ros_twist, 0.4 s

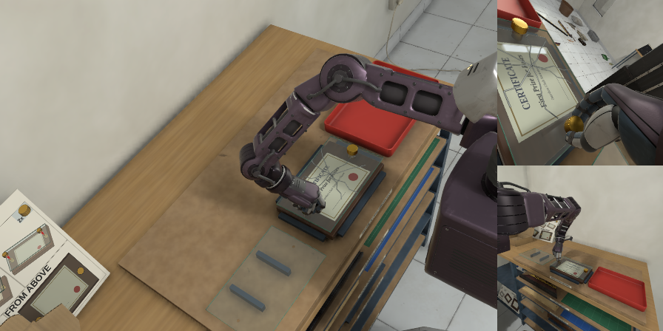R 434 -45 74, 0 1 -100, -90 -44 0, 21, tips 13 23 104, 20 56 105, 5 56 105, -8 34 49, -18 34 44. Base. Camera 11 494 1089, 47 -43 -77, -79 -59 -15

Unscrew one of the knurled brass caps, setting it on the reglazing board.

twist: {linear: {x: -0.001, y: 0.000, z: -0.001}, angular: {x: -0.02, y: 0.02, z: 2.09}}
gripper: {position: 0.005}
thumb: {thumb_x: 0.004, thumb_y: 0.033, thumb_z: -0.010}
index: {index_x: -0.002, index_y: -0.013, index_z: -0.004}
middle: {middle_x: -0.001, middle_y: -0.015, middle_z: -0.005}
ring: {ring_x: 0.000, ring_y: 0.003, ring_z: 0.000}
little: {little_x: -0.001, little_y: 0.000, little_z: 0.003}
cmd_vel: {linear: {x: 0.000, y: 0.000}, angular: {z: 0.000}}
